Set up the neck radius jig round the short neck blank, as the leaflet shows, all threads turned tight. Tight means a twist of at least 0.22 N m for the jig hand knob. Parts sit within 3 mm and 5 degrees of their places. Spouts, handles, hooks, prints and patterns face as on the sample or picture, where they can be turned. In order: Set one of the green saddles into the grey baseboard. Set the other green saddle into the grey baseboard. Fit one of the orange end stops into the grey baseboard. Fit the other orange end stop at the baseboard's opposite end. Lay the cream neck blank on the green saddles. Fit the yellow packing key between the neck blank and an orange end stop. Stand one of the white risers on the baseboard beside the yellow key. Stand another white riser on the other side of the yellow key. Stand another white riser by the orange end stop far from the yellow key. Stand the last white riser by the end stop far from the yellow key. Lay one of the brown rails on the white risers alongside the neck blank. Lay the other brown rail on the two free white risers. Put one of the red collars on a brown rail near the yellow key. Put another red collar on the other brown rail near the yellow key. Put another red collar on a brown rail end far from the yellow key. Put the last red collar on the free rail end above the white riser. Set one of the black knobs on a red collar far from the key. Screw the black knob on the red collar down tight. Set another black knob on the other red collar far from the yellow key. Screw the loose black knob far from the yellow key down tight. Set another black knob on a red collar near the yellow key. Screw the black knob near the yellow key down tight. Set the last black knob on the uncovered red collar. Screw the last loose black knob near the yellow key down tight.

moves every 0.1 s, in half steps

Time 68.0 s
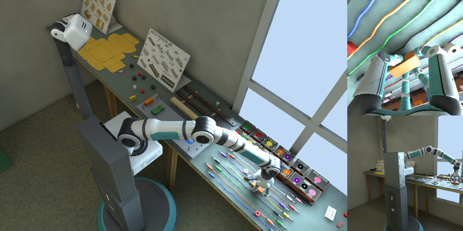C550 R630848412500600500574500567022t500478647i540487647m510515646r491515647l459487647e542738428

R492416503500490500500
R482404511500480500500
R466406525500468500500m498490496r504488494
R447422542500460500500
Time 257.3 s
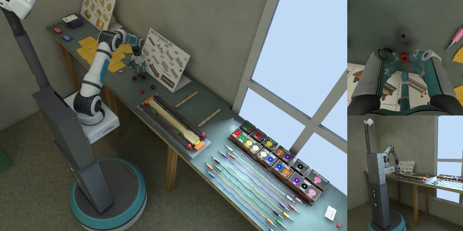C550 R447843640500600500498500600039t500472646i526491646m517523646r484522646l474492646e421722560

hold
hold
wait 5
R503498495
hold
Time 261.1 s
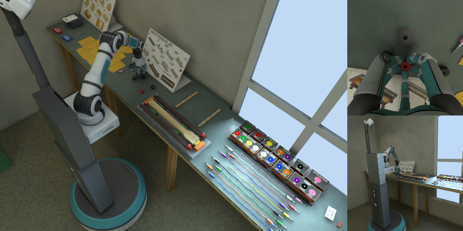C550 R448846639500600500499500600023t500481646i518494646m512517645r489516645l483494645e422723560

R509402482500518500500t500505498i493502497r505495497l504502498
R518402464500526500500i493502496r505494496
R530418444500532500500
R541442423500538502500t500506497i492503496l505502497
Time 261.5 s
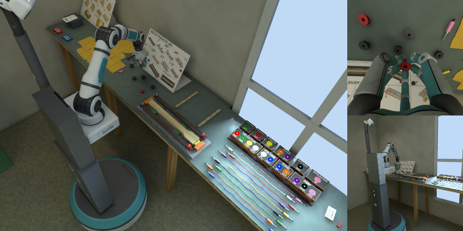C550 R451826632501600500518500598023t500481646i518494646m512517645r489516645l482494645e421709550

R547466410500540502500
R550484404498542500500i492503496
R551494403498544500500
R551498403500544500500
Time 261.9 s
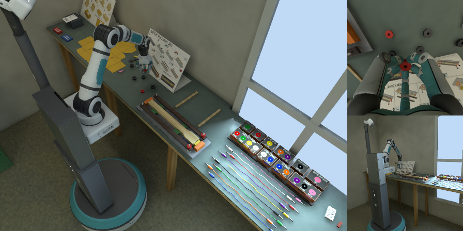C550 R462822612500600500549500587023t500481646i518494646m512517645r489516645l483494644e424699538

R551498401500542498500
R551498401498540498500
R551498403498536500500
R551500403500532500500
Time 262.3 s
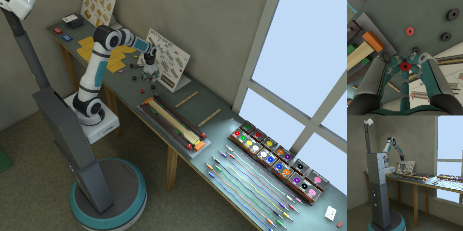C550 R472822593500600500571500571023t500481646i518494646m512517645r489516645l483494644e427693527

R546504408500524500500t500507497i491503495m496492496l506502497
R540510419498514500500
R528516444498506500500
R515522471
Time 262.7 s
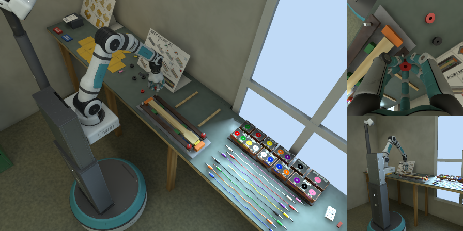C550 R482824574499600500581500559023t500481646i518494645m512517645r489516645l483494644e431691520

R504522489500500498500t500506497i492503496m496493496l505502498
R499520496
R500512498i493503496r504495497l504502498
R500504498t500505497m497494497
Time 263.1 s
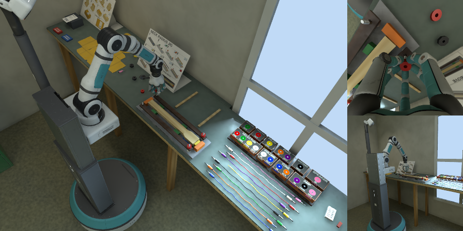C550 R483829572500600500581500559023t500481646i518494645m512517645r489516645l482494645e432693522

Ri494503497
Rl504501498
Rt500506497i492503496m496492496r505494496l506502497
Rt500508496i490504494m495491495r506493495l507502496
Rr506492495l508503496
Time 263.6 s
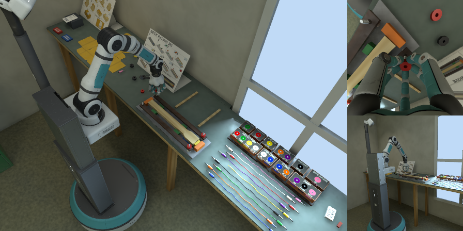C550 R483829572500600500581500559023t500482645i518494645m512517645r489516645l483494644e433693522

Rm495490495
Ri489504495
Rt500508496
hold
R500502498
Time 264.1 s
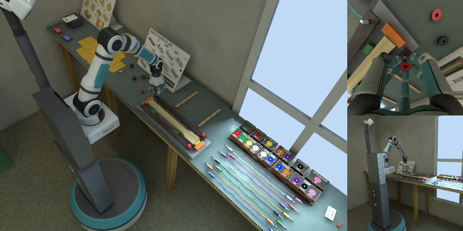C550 R483829572500600500581500559023t500482645i518494646m512516645r489516645l483494644e433693522

R499506496
R499510496
R499512496t500507497i490504495m495491495r505493496l507502497
R499512496
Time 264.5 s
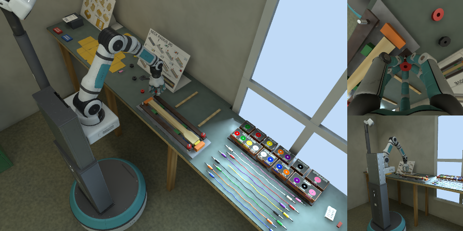C550 R483831572500600500581500559023t500482646i518494646m512516645r489516645l483494644e434694523

R500510498
R500508498i491503495m496492496r505494497l506502497
Rt500506497i492503496m497493496r504495497l505502497
Rt500505497i493503496l504502497
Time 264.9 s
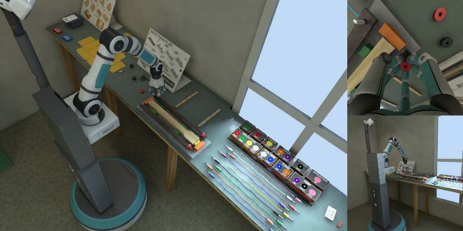C550 R483833572500600500581500559023t500481646i518494646m512517645r489516645l483494645e434695524

Rm498494497r503496497l503502498
Ri494502497r503496498
R500506498t500506497i492503495m496492496r504494496l505502497
R500522498t501508496i489504494m495490495r506492495l508502496
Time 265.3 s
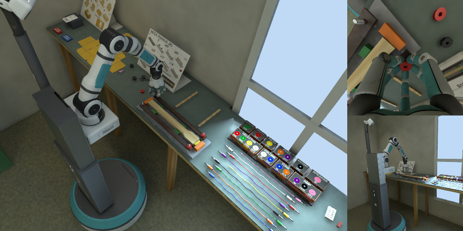C550 R483834572500600500581500559023t500481645i518494645m513517645r489516645l482495644e435695524

R500530498m494489494r507491495l509503495
R499526496t501509496i488504494r507491495l509503495
R499516496m494489494l509503495
R499506496
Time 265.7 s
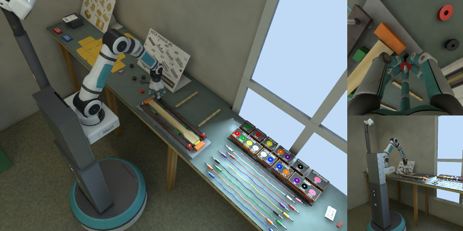C550 R483840572500600500581500559022t500482646i518494645m512517645r489516645l483495644e437698526

R500500498t501508496i489504494r506492495l508503496
Rt501507496i490504494m495491495l507502496
Ri491504495m496491496r505493496l506502497
Rt500504498i495502498m498496498r503496498l503501499
Rt500500501i500500501m500499500r501500500l501500500
Rt500499500i501500500m500501500r500501500l499500500
Rm500501500r500501500
Rt500499499i501500499m501501499r499501499l499500499
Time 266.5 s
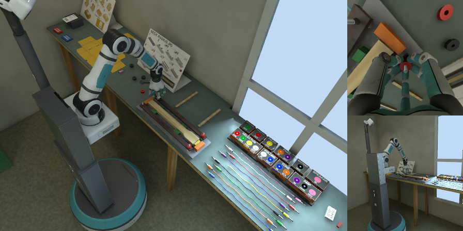C550 R483840572500600500581500559025t500480646i520494646m513518646r489517646l482494645e437698527

Rt500499500r499501500l499500500
Rt500494500i505498500m503504500r497504500l495498500
Rt500493501i506498501m504505501r496505501l493498502
Ri506498501r496504501l493498502
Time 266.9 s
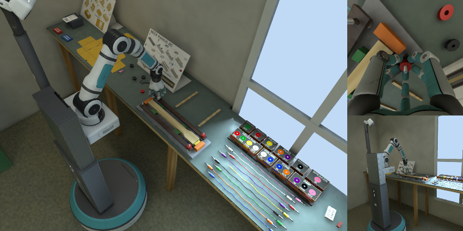C550 R483840572500600500581500559031t500477646i522493645m514520645r487519645l480493644e437698527

Rm502502501r496504501
R500488498m500500501r496503501l498499501
R500472498t500499500
R498448498r499501501
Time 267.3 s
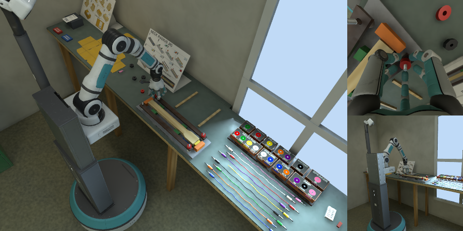C550 R483837572500600500581500559040t500473647i526492646m517523647r483523646l474492646e436696525

R492424503r501500500
R473426519r501499500
R448448540l499500500
R431474555
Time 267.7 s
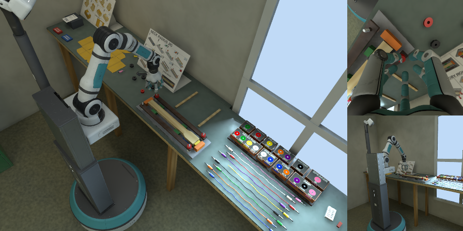C550 R479824575500600500581500559040t500472646i526492646m517522647r483523647l474491646e427690521

R424492563
R425514558
R434540551
R450560540
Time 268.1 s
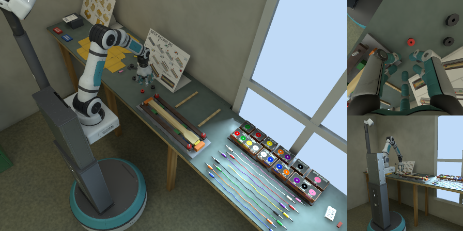C550 R461826590501600499581500559040t500472646i527492646m517522647r483523646l473491646e423692529

R468574524
R484570511
R494554501
R498532498
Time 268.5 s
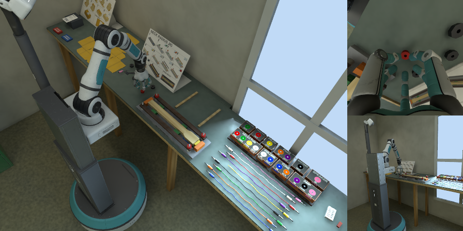C550 R456841595500600499581500559040t500472646i527492646m516522647r483523646l473491646e425700538

hold
hold
hold
hold
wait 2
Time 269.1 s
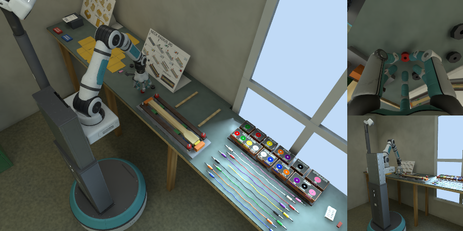C550 R456843595500600500581500559040t500472646i527492646m516522647r483523646l473491646e426700539

hold
R499510496
R502524498
R502532498
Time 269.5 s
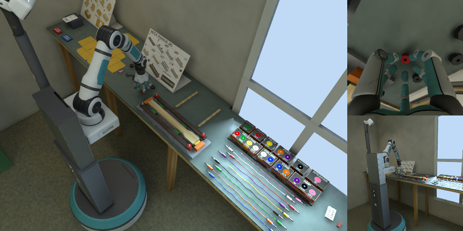C550 R456847595500600500581500559040t500472646i527492646m516522647r483523646l473491646e426702540

R500532498
R500526498
R499520496
R499510496
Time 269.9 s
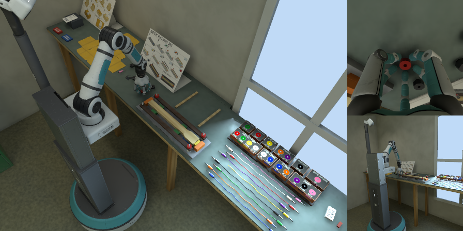C550 R456853595500600500581500559040t500472646i527492646m516522647r483523646l473491646e428706543

hold
hold
R500498498
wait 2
Rt500501500i499500500m499499500r501499500l501500500
Rt500505500i496501500m497496500r503496500l504501500
hold
